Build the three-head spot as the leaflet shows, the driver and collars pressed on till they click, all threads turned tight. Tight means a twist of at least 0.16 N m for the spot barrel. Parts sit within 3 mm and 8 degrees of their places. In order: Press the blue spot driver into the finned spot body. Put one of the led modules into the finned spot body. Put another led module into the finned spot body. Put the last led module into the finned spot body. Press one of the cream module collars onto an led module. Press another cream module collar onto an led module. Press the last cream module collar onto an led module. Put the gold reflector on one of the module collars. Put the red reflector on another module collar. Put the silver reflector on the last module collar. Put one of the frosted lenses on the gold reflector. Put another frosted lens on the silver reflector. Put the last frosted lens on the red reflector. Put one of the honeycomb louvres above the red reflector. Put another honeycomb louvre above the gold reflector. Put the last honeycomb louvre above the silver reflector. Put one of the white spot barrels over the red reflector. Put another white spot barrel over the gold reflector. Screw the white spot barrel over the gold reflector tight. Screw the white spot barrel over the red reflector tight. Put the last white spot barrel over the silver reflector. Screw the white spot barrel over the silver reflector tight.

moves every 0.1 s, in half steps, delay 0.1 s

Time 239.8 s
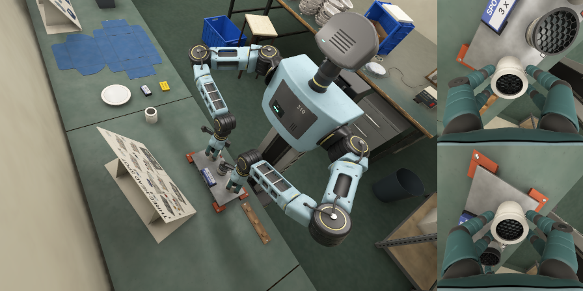C557 R539712376500600500549500587049t518467630i519533631m481533631r481467631e510643445 L561712338501600500537500593047t519533630i519469631m481468631r481533631e603630281

hold
hold
hold
Lm500503499
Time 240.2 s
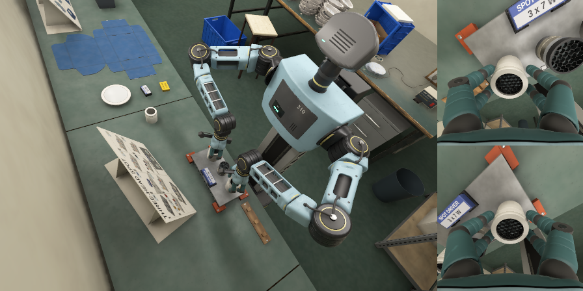C557 R539712376500600500509500600050t518467630i519533631m481533631r481467631e510642445 L561712338501600500496500600048t519533630i519468631m481468631r481533631e603630280

Li500501500
Rt500504500i500495500m500495500r500505500 Lt500496500i500500501m500501500r500495500
Li500500501m500500501
Rt500504500 Lt500495500i500501500r500495500
Rt500500501i500499500m500499500r500501500 Lt500496500i500501499r500495500
Rt500504500i500493499m500493499r500507499 Lt500499500i500504499m500504499r500497500
Rt500509498i500487497m500487497r500514497 Lt500495499i500511498m500511498r500491498
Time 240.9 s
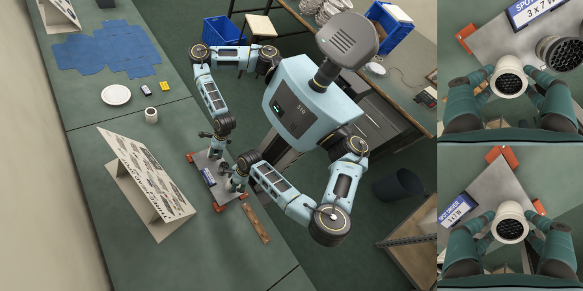C557 R539712376500600500510500600045t518469631i519530631m481530631r481470631e510642445 L561712338501600500496500600045t519528631i519467632m481467632r481529631e603630280

Rt500512497i500483496m500483496r500518496 Lt500491498i500518496m500518496r500485496
Lt500490498i500518496m500518496r500484496
R502500501499522502500t500510498 L502498501499522502500
R502500501499560502500r500516496 L502498501499560502500m500516496
R502498501500596500500 L502498501500596500500
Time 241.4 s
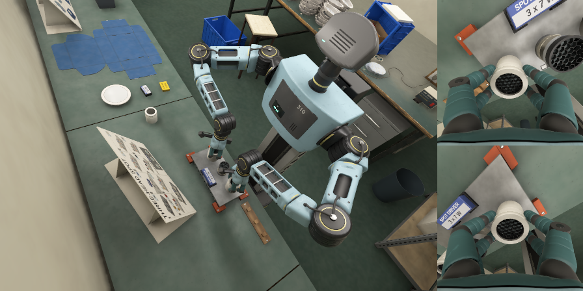C557 R539712376500600500515500599042t518471630i519529631m481528631r481472631e510642445 L561712338500600500502500600041t519527630i519470631m481470631r481527631e603630280

R502498501500618500500e502514504 L502498501500618500500
R501500503500626500500 L500498500500626500500
R501500503500628500500 L501498503500628500500
R501500503500628500500 L499498502500628500500
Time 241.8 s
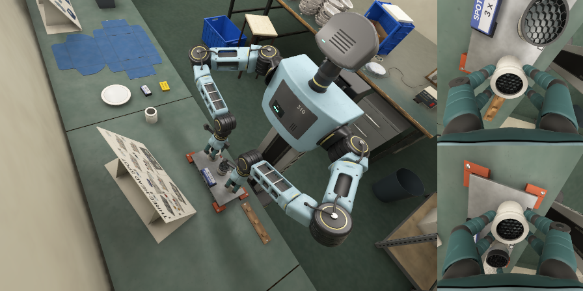C557 R539712376500600500573500569042t519471630i519529631m481528631r481472631e511644445 L561712338500600500563500578041t519527630i519470631m481470631r481527631e603629281

R501500503500626500500 L499498502500626500500e491486507
R502500501500626500500 L499498502500626500500
R501498503500628500500 L501498503499628502500
R501498503500606500500e503512502 L500498504499606502500
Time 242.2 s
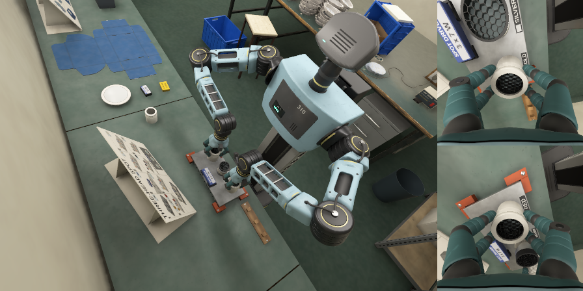C557 R539712375500600500600500503041t519471630i519528631m481528631r481472631e512648446 L561712337501600500599499516040t520527630i519470631m481471631r481527631e602627281

R502498501500568500500 L501498505500568500500
R502500504 Li500515497r500483495
R503500507500512500500m500488497r500511497
hold
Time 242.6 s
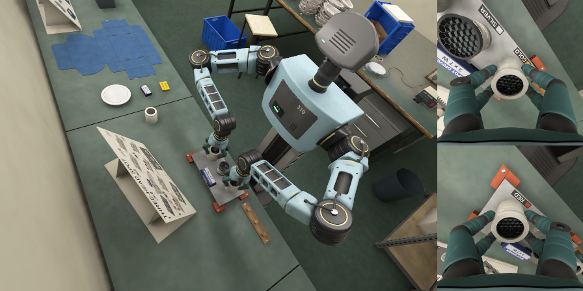C557 R538712375500600500594500466044t518470631i519530631m481527631r481474631e512649446 L561712338500600500598500479036t520525630i519472631m481470631r481529631e601626282

Lt498494498i500512497r500482495
hold
hold
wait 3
R502500504500530500500
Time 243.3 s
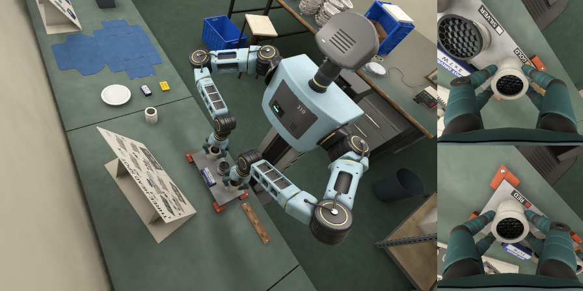C557 R538712375500600500594500465043t518470630i519529631m481527631r481473631e512649447 L561712338500600500598500479036t520525630i519472630m481470631r481530631e601626282

R502500504500560500500
R502500504500584500500m500486497r500513497
R502500501500586500500m500485496r500515496
R502500501500564500500 Li501511497m501516496r501482495
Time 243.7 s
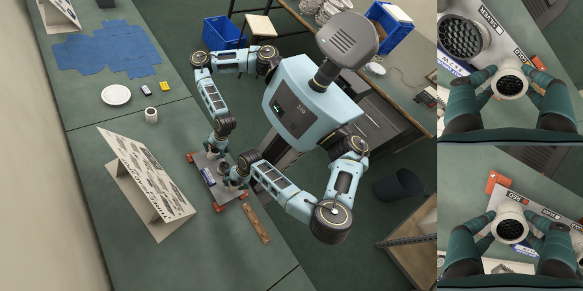C557 R539712376500600500579500438041t518471630i519528631m481529631r481472631e513651447 L561712338500600500598500479036t520525630i519472630m481470631r481530631e601626282

R502500501500536500500
Li501511498m501516496r501482495
R502498501
hold
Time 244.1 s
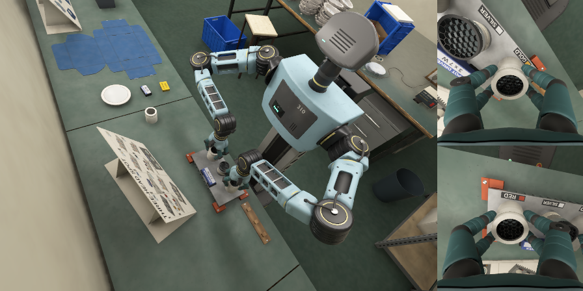C557 R539712376500600500565500424041t518471630i519528631m481528631r481472631e513652447 L561712338500600500598500479036t520525630i519473630m481470631r481530631e601626282

hold
Rt500504499i500492498m500492498r500508498 Lt499497499i501506499m501508499r501491498
Rt499500500i500499500m500501500r500501500 Lt500499500i500500499m500499500r500499500
Rt500498500i500502500m500502500r500498500 Lt500502500i500498500m500498500r500502500
Rt500496500i500504500m500504500r500496500 Lt500504500i500496500m500496500r500504500
Rt500493500i500508500m500507500r500492500 Lt499511500i500492500m500492500r500508500
Rt500493500i500508500m500507500r500492500 Lt499512500i500491500m500492500r500508500
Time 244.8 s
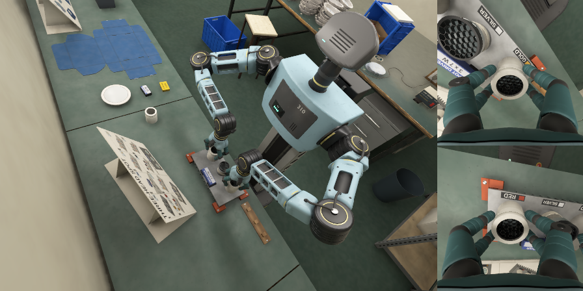C557 R539712376500600500564500423047t518468630i519531631m481532631r481469631e513652447 L561712338500600500597500478042t520528630i519470631m481466631r481533631e601626282

Rt500496500i500506500m500505500r500494500 Lt499508501i500494501m500497500r500504500
Ri500502500m500502500r500498500
R502484501t500500501 L502484501r500499500
R502456501 L502460501t500499500
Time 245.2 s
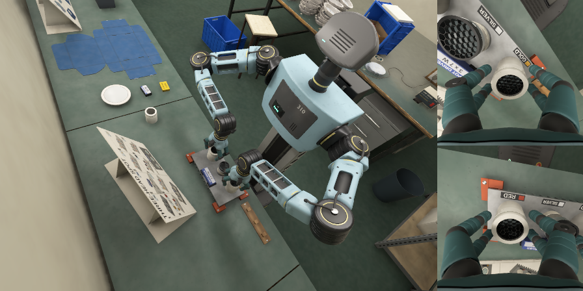C557 R539712376500600500563500423059t518463630i519538631m481537631r481463631e513652447 L561712338500600500597500477059t519538631i519463631m481461631r481538631e601626282

R483436513500488500500 L500442484499496502500m500501500
R450436533500468500500 L498438452500490500500
R415452552502448501500 L499460420500486500500e563476472
R393472567502436501500e507454590 L504496400500486500500
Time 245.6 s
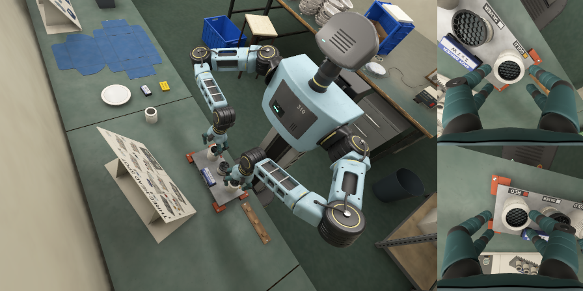C557 R534703379500600500571500429058t518463631i519538631m481537631r481463631e512648450 L561704334500600500598500480058t519537631i519462632m481462631r481538631e605622280

R384488573502430501500e514458590 L509532398
R382500574500428500500 L516554407500500500500
R382506574500428500500 L517560429498504499500
R381510575501428503500 L514554453
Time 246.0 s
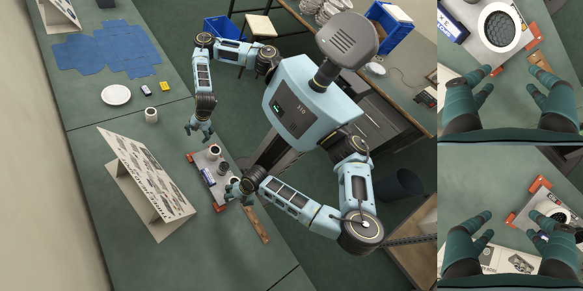C557 R515701390501600500593499462058t518463631i519537631m481537631r481463631e514641465 L562708317500600501599500484058t519537631i519462632m481462631r481538631e617622275

R381510575501428503500 L509540473
R381512578501428503500 L504522489499502502500
R382512576501428503500
R382512576501428503500
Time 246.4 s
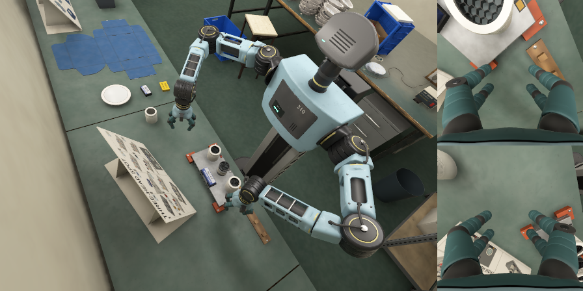C557 R497703401501600500600499498058t518463631i519537631m481537631r481463631e518639475 L563715312500600500599500483058t519537631i519462632m481462631r481538631e619625274

R382510574501428503500
R382510574501428503500
R385510571501430503500
R392510568501432503500
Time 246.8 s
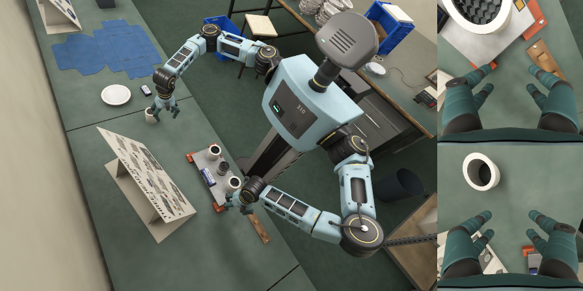C557 R475705416501600500590500543058t518463631i519537631m481537631r481463631e519638477 L563715312500600500598500482058t519537631i519462632m481462631r481538631e620626274

R407508559501442503500
R427508545501454503500
R452506530501470503500
hold
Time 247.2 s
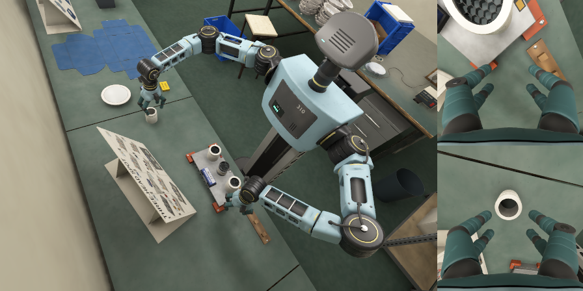C557 R459706425501600499572500569058t518463631i519537631m481537631r481463631e518639474 L563715312500600500598500482058t519537631i519462632m481462631r481538631e620626274

hold
hold
R503500499500498500500
hold
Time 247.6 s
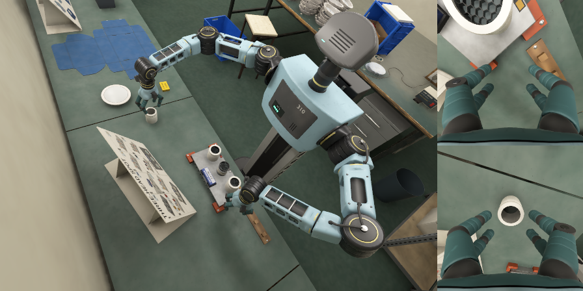C557 R457707426500600500569500572058t518463631i519537631m481537631r481463631e517639473 L563715312500600500598500482058t519537631i519462632m481462631r481538631e620626274

hold
R503498499
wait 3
R504496498
hold
hold
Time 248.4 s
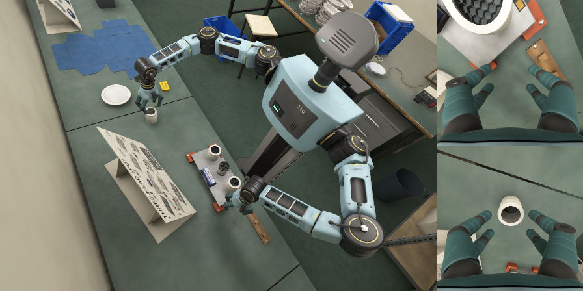C557 R457707426500600500568500573058t518463631i519537631m481537631r481463631e517639473 L563715312500600500598500482058t519537631i519462632m481462631r481538631e620626274

hold
R503518502
R503538502501500503500e499504495
R505554503
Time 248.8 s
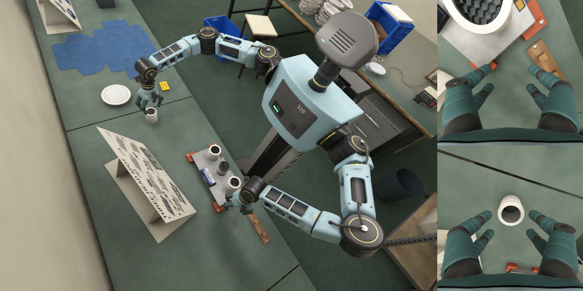C557 R457708426500600500568500573058t518463631i519537631m481537631r481463631e517639473 L563715312500600500598500482058t519537631i519462632m481462631r481538631e620626274

R503556502
R503550502
R502542501
R502526501
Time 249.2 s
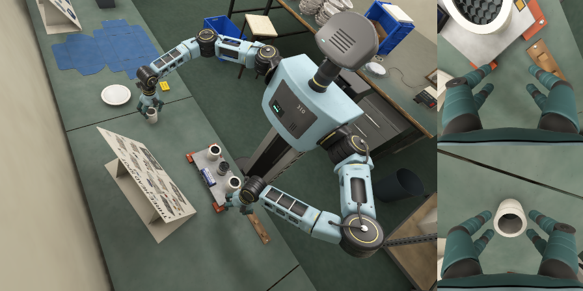C557 R458716427499600500568500573058t518463631i519537631m481537631r481463631e517641472 L563715312500600500598500482058t519537631i519462632m481462631r481538631e620626274

hold
hold
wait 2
Rt500512500i500488500m500488500r500512500
hold
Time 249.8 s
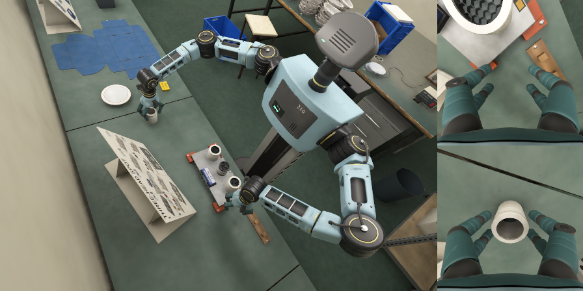C557 R457720427499600500568501573058t518463631i519537631m481537631r481463631e517642471 L563715312500600500598500482058t519537631i519462632m481462631r481538631e620626274

Rt500501500i500498500m500497500r500502500
Rt500503499i500494499m500493499r500506499
Rt500507497i500487497m500487497r500512497
Rt500511497i500483496m500483496r500517496
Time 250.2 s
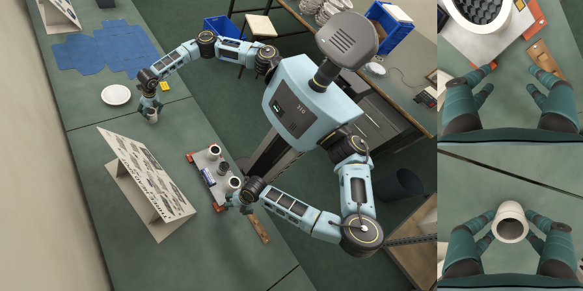C557 R457720427499600500568501573045t518469631i519530631m481530631r481470631e517642471 L563715312500600500598500482058t519537631i519462632m481462631r481538631e620626274

R507484497500494500500r500515496
R515458490500484500500
R532438477500458500500
R558432458500424500500
